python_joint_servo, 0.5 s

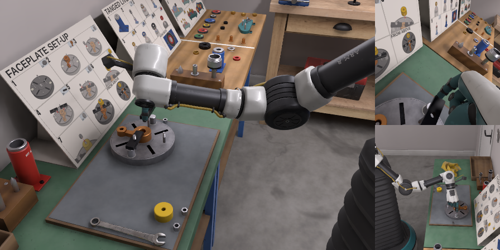R joints 30 26 71 -16 -100 96, 473 -545 108, 13 -5 -99, -33 -94 0, 45, tips 15 4 124, 15 84 126, 6 45 62, -10 43 56, -22 41 51. Torso joints 428. Base. Camera 520 268 633, -15 -80 -58, -98 19 0
arm.servo_j([0.521, 0.452, 1.236, -0.279, -1.738, 1.672])
arm.gripper.move(0.045)
arm.move_thumb(0.015, 0.004, 0.124)
arm.move_index(0.015, 0.084, 0.126)
arm.move_middle(0.006, 0.045, 0.062)
arm.move_ring(-0.010, 0.043, 0.056)
arm.move_little(-0.022, 0.041, 0.051)
torso.move(0.428)
base.move(0.000, 0.000, 0.000)

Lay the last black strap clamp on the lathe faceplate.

arm.servo_j([0.516, 0.451, 1.212, -0.276, -1.711, 1.710])
arm.gripper.move(0.030)
arm.move_thumb(0.016, 0.021, 0.123)
arm.move_index(0.016, 0.067, 0.124)
arm.move_little(-0.021, 0.041, 0.051)
